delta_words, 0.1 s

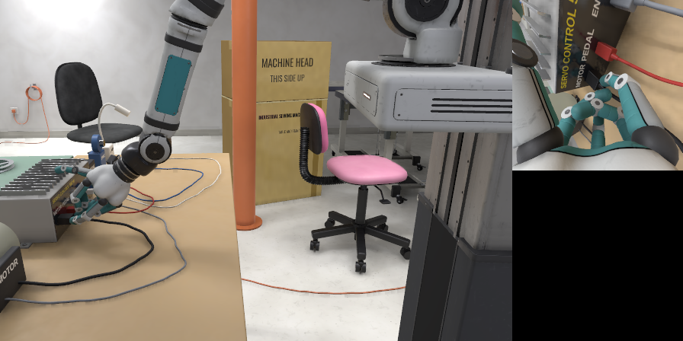R -413 394 845, -76 64 -7, 57 62 -54, 88, tips 0 -119 127, 16 -2 148, -13 -17 93, -7 14 147, 12 4 124. Camera 452, 0 32 95, 100 -1 0

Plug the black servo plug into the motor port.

R right 9 down 4 tipaway 0 close 1t500499500i498500499m500500500r500499500l501500499
